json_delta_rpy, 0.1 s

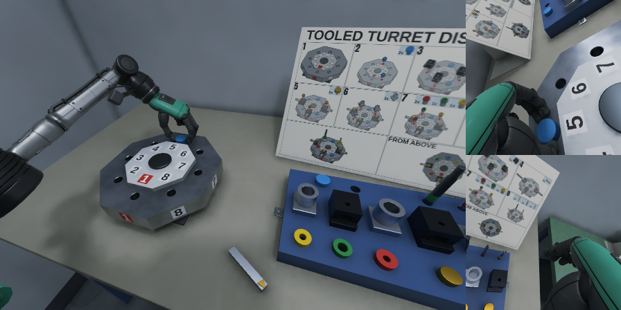R 372 -401 307, 0 1 -100, 90 -43 0, 96, tips 15 -12 123, 21 106 124, 4 106 125, -13 107 122, -28 104 102. L 569 334 45, 0 0 -100, -25 97 0, 34, tips 15 -23 124, 24 -74 125, 7 -70 124, -10 -41 65, -21 -39 58. Base. Head 17 32. Camera 154 26 383, 72 25 -65, 29 -96 -5

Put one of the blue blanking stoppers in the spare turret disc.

{"left": {"position": {"x": 0.0, "y": 0.1, "z": 9.6}, "grip": 0.26, "thumb": {"thumb_x": -0.5, "thumb_y": 3.8, "thumb_z": 0.5}, "index": {"index_x": 0.0, "index_y": -1.3, "index_z": 0.6}, "middle": {"middle_x": 0.0, "middle_y": -1.4, "middle_z": 1.0}}}
